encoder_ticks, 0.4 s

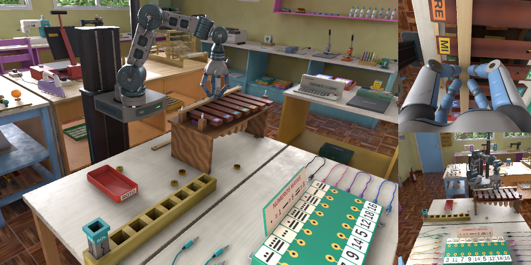R joints 29 -70 12 96 0 72 82, 490 159 248, 0 0 -100, 74 -67 0, 25, tips 0 -22 155, 22 0 155, 0 22 155, -22 0 155. Torso joints 567. Base. Camera 1201 -846 642, -56 71 -44, 77 63 5
2382,1257,2188,3144,2051,2862,2981,25,0,-22,155,22,0,155,0,22,155,-22,0,155,567,0,0,2048

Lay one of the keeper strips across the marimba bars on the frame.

2382,1257,2188,3144,2051,2862,2982,22,0,-27,155,24,0,154,0,24,154,-24,0,154,567,0,0,2048
